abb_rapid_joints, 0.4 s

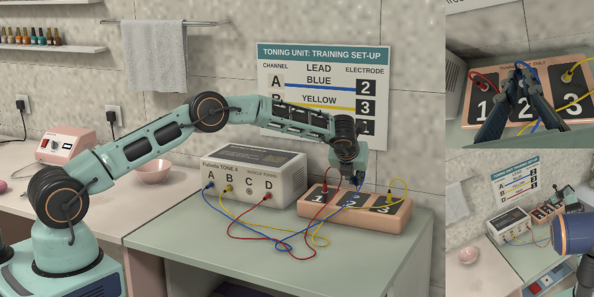R joints 14 65 -17 47 64 49 -78, 846 -153 118, 64 30 -70, 42 -91 1, 11. Torso joints 274. Camera -418 -1038 728, 62 72 -31, 74 -67 -6
MoveAbsJ [13.9,65.4,-16.7,47.1,64.1,48.6,-78.3], vmax, fine, tool0;
g_MoveTo 11.4;
Set_torso [273.8];

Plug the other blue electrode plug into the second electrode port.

MoveAbsJ [14.0,65.7,-16.2,47.7,64.3,47.9,-79.0], vmax, fine, tool0;
g_MoveTo 0.0;
